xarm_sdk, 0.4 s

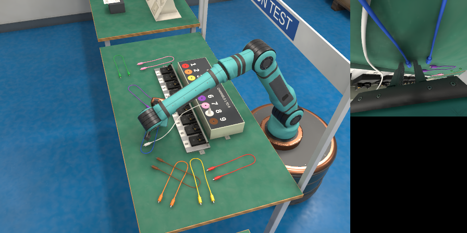R 823 109 817, -24 -62 -75, 93 -36 0, 24. Base. Camera 925 1175 1962, -11 -68 -72, -99 17 0
arm.set_servo_cartesian([823.0, 109.1, 816.8, 179.9, 41.8, 68.7])
arm.set_gripper_position(189)
base.move(0.0, 0.0, 0.0)

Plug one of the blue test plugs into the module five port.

arm.set_servo_cartesian([823.2, 108.6, 816.3, 179.9, 41.7, 68.7])
arm.set_gripper_position(3)
base.move(-0.1, 0.0, 0.0)
